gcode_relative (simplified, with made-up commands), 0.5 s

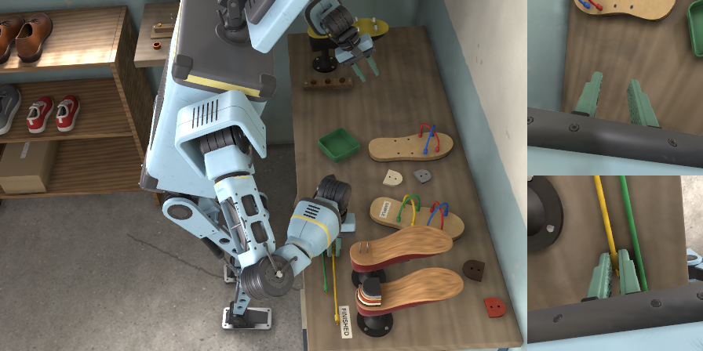R 309 -319 14, -1 -21 -98, -100 4 0, 11. L 464 201 197, 47 -15 -87, -88 -1 -48, 33. Base. Camera 191 -1247 1440, -4 65 -76, 100 -2 -7

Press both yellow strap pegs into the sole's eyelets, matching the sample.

T1 G91 G1 X0.4 Y20.7 Z29.8 A0.0 B0.0 C0.0 S0.4
